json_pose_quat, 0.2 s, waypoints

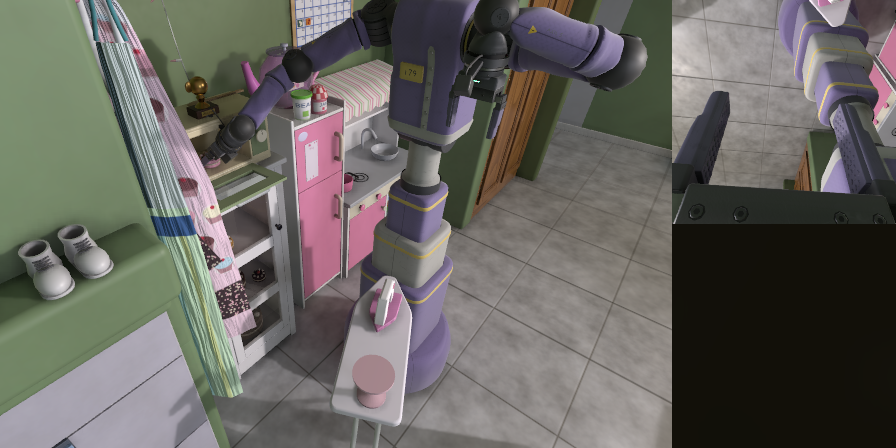R 420 -452 921, 19 -72 -67, -97 -26 0, 54. L 274 221 1167, 0 0 -100, 0 -100 0, 68. Camera 933 477 1445, -60 -53 -60, -66 75 1
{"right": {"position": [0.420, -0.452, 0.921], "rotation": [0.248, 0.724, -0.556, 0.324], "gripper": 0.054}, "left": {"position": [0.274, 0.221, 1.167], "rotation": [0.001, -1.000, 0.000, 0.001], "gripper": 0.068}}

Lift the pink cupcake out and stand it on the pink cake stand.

{"right": {"position": [0.419, -0.451, 0.922], "gripper": 0.049}, "left": {"position": [0.273, 0.221, 1.167]}}
